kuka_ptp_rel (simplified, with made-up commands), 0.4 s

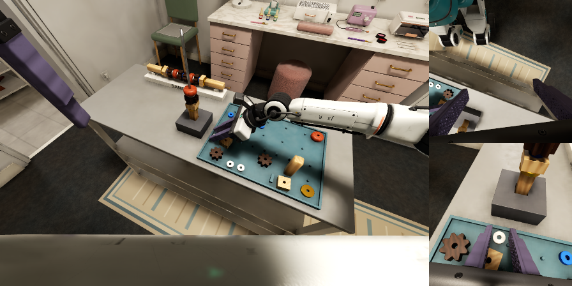R joints 74 36 -97 94 -93 34 -17, 518 -3 774, 23 63 -74, 94 -34 0, 33. L joints 144 63 -105 122 128 -106 67, 300 270 1084, 0 0 -100, -11 99 0, 128. Torso joints 299. Camera 142 0 1257, 57 0 -82, 0 -100 0

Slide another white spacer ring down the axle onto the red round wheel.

R: PTP_REL {A1 -0.18, A2 -0.01, A3 -0.05, A4 -0.05, A5 -0.10, A6 -0.17, A7 -0.10}
R: GRIP(0.2)
